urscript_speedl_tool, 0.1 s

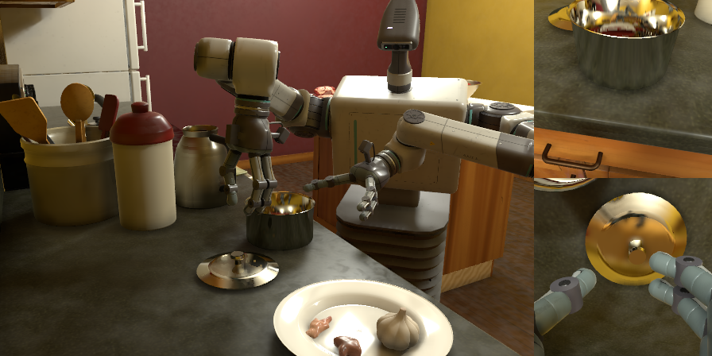R -43 291 835, -11 99 -10, 66 0 -75, 41, tips 0 -30 146, 12 28 147, -12 28 146. L 135 356 1022, -80 35 -50, -53 0 85, 126, tips 0 92 135, 12 -90 136, -12 -90 136. Camera 410, 0 29 96, 100 1 0

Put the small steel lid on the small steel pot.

speedl(in_tool([-0.043, 0.054, 0.085, 0.02, 0.06, 0.00]), a=5) # right
rq_move(171) # right
set_thumb([0.000, 0.000, 0.000]) # right
set_index([0.000, 0.000, 0.000]) # right
set_middle([0.000, 0.000, 0.000]) # right
speedl(in_tool([-0.001, -0.003, 0.001, 0.00, 0.00, 0.00]), a=5) # left
rq_move(0) # left
set_thumb([0.000, 0.000, 0.000]) # left
set_index([0.000, 0.000, 0.000]) # left
set_middle([0.000, 0.000, 0.000]) # left
